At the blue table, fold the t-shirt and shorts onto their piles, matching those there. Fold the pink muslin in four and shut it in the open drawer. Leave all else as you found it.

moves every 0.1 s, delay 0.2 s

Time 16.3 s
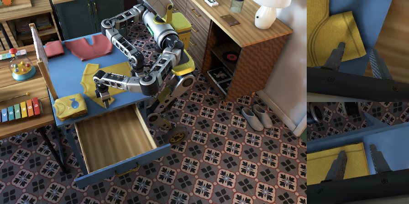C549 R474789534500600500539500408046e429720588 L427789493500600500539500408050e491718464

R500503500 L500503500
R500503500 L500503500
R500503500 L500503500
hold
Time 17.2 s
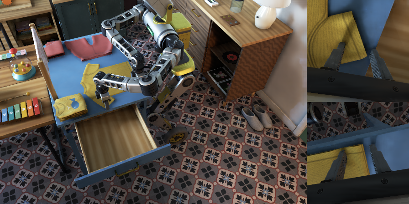C549 R474790534499600500539500408035e429721588 L426791494500600500539500408038e490719465

R498502504 L499501504
R498502503500500500495 L498501504500500500494
R498502503 L498501504
R498502503500500500495 L499501503500500500494
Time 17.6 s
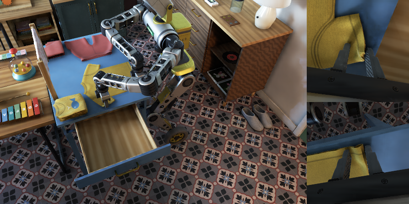C549 R474790535500600500539500408024e428721589 L426791495500600500539500408025e489719465

R498502504 L499501503
R498502503500500500494 L498501503500500500494
R498502504 L498501504
R498502504500500500494 L499501504500500500494
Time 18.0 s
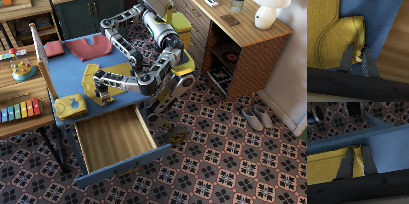C549 R473790536500600500539500408013e427721590 L425791497500600500539500408012e488719466

R498502504500500500494 L498501504500500500494
R498502504 L498501504
hold
R499502502
